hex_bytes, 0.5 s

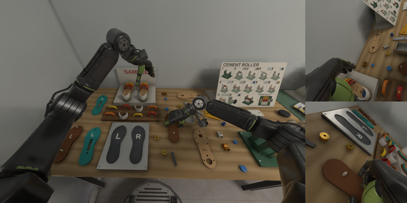R 125 539 328, 1 100 0, -100 1 0, 32, tips 17 16 108, 16 81 110, 6 43 75, -9 40 66, -21 39 60. L -38 292 467, -1 100 0, -66 0 -75, 96, tips 15 12 123, 21 -106 124, 4 -106 125, -13 -107 122, -28 -104 102. Base. Head 1 44. Camera 543, 0 70 72, 100 0 0

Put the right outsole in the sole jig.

7F68057BE800800800D438038297EC80C7C37D48008017CA7F480C7E87FE8007DD7FD7FD803800800800000800800800800800800800800800800800800800800800800800800800800
